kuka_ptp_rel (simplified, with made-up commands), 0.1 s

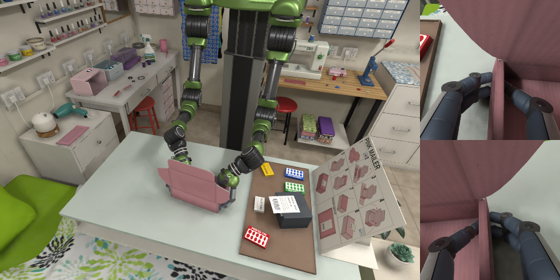R joints -16 23 73 40 -52 74, 742 -1 338, 71 3 -71, 5 -100 0, 4, tips 0 -15 143, 12 5 145, -12 6 143. L joints 7 18 81 47 -68 64, 731 220 337, 68 4 -73, 5 -100 0, 3, tips 0 18 143, 12 -3 144, -12 -3 141. Torso joints 578. Base. Camera 1283 421 1156, -70 -33 -63, -43 90 2

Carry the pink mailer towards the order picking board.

R: PTP_REL {A1 0.56, A2 0.23, A3 -0.40, A4 1.59, A5 -1.32, A6 -2.25}
R: GRIP(0.0)
L: PTP_REL {A1 0.51, A2 0.33, A3 -0.61, A4 1.12, A5 -1.23, A6 -1.94}
L: GRIP(0.0)
